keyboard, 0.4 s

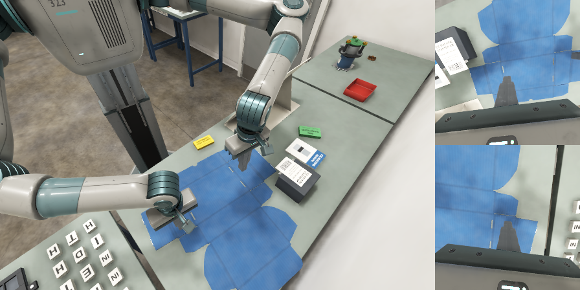R -126 665 198, 0 100 0, -84 0 -54, 0. L 82 569 362, -1 100 1, -84 0 -54, 0. Base. Camera 723, -1 78 63, 100 1 0

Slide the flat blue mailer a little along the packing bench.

L> d42 f67 w6
